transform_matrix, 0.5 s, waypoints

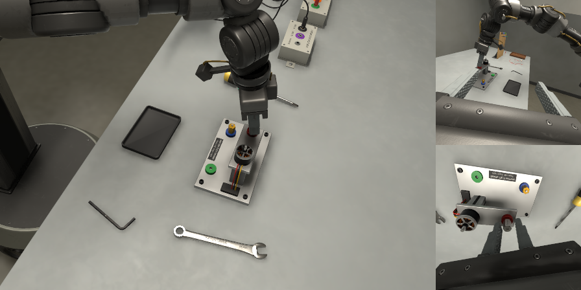R 720 -137 954, 20 4 -98, -24 97 -1, 26. L 533 154 1069, 13 -99 -7, -99 -13 -4, 110. Camera 699 -660 1554, -5 60 -80, 97 21 10
right matrix: -0.949 -0.244 0.199 0.720 -0.241 0.970 0.040 -0.137 -0.203 -0.010 -0.979 0.954; gripper: 0.026
left matrix: -0.030 -0.991 0.130 0.533 -0.074 -0.128 -0.989 0.154 0.997 -0.039 -0.070 1.069; gripper: 0.110

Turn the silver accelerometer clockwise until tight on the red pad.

right matrix: -0.083 -0.977 0.197 0.721 -0.995 0.092 0.040 -0.137 -0.057 -0.193 -0.980 0.954
